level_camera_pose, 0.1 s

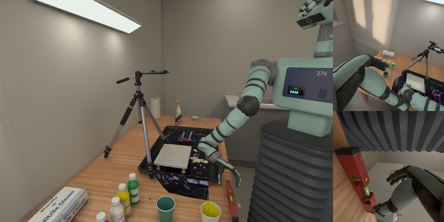R 286 546 672, -8 75 -65, 97 -10 -24, 62, tips 13 2 105, 18 76 106, 4 77 105. L 415 -147 530, -13 64 76, 89 -27 37, 81, tips 13 10 103, 18 -89 104, 3 -89 105. Camera 637, 0 27 96, 100 1 0
R571637418492575435597490476062t500500500i500500500m500500500 L604463383487564576589473537081t500500500i500500500m500500500

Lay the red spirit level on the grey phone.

R574637419493576435597490479062
